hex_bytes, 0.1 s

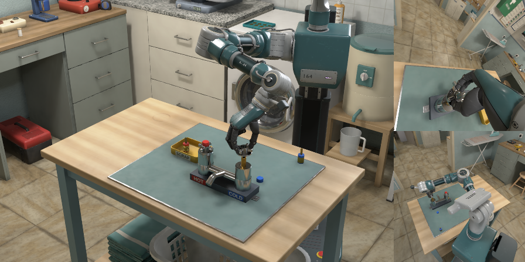R 133 809 1420, 1 100 0, -97 1 -25, 26, tips 15 26 124, 23 68 125, 7 67 125, -10 42 56, -22 42 51. Base. Camera 1001, -1 47 88, 100 1 0

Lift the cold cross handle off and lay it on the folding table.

8D681D89E8047FF833E19806812800800800800800800800800800800800800800800800800
